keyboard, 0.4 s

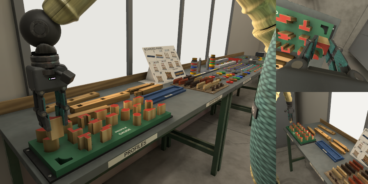R -227 222 466, 0 100 0, -69 0 -73, 33. Base. Camera 354, 0 29 96, 100 -1 0

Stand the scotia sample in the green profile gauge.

> d6 f3 s5 x10
